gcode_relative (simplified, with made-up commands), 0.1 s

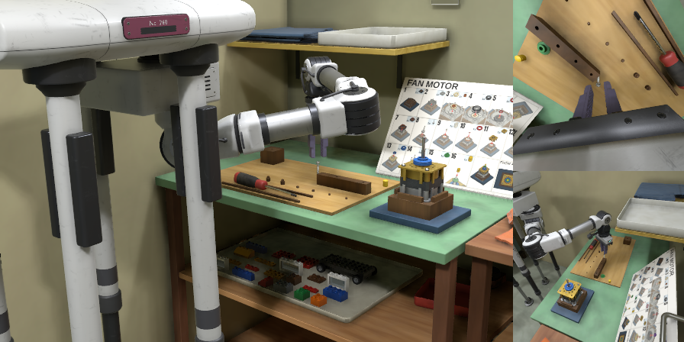R 724 6 877, 0 0 -100, -81 59 0, 21. Base. Camera -696 -983 1309, 73 62 -27, 64 -77 -2

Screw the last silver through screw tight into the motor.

G91 G1 X0.1 Y0.1 Z-4.1
